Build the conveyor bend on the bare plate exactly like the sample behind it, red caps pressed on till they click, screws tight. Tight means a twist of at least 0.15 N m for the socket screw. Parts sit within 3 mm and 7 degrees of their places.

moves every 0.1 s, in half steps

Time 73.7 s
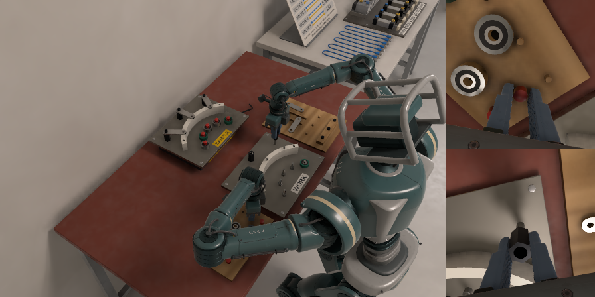C548 R546799542501600500555500584022e618725551 L518810452501600500489500599016e488742384

hold
hold
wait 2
R500516500
R500534500 L500496500
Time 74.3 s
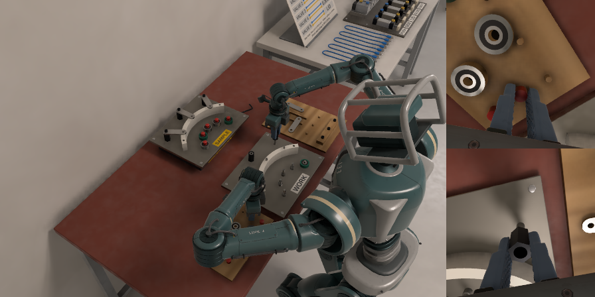C548 R546800542501600500555500584022e617726551 L518810452501600500489500599015e488742384

R500542500 L501478503
R500536500 L506456506e499476502
R500520500 L523446525e495468532
R500506500500500500510 L543448546e494468574
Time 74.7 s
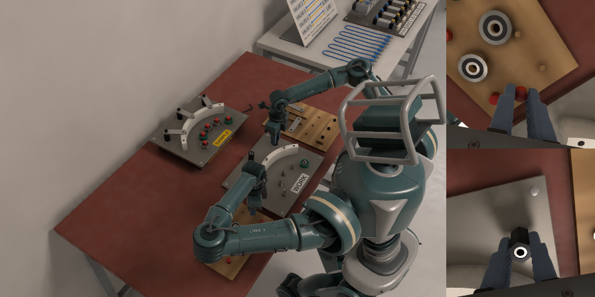C548 R546807542501600500555500584022e616730552 L520802454501600501489499599015e487738387

R500502500500500500508 L558466564e494472599
R500496500 L566484573
R502474501500502500500 L570492574
R504452506501510498500 L570494574
